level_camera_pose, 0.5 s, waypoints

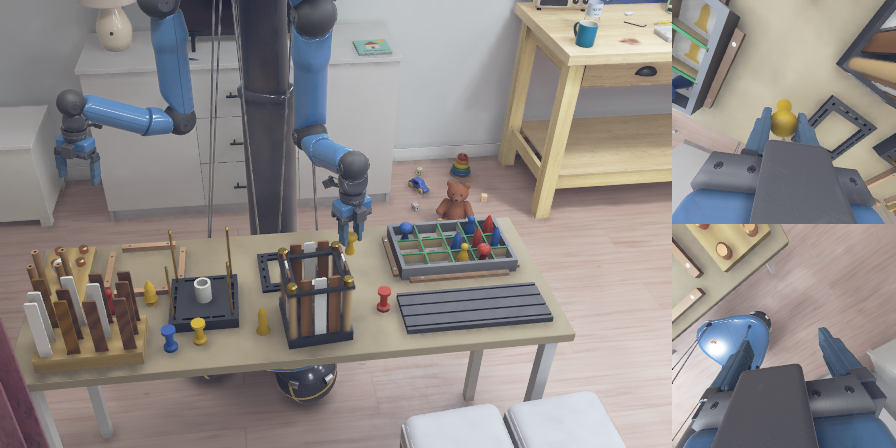R -712 1065 1664, -9 99 -6, -96 -7 28, 94. L 55 1116 1459, -1 100 0, -83 -1 -56, 35. Base. Camera 1226, 1 59 81, 100 -1 0
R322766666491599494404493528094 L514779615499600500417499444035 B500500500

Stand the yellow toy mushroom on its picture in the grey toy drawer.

L563780616500600500417500445025
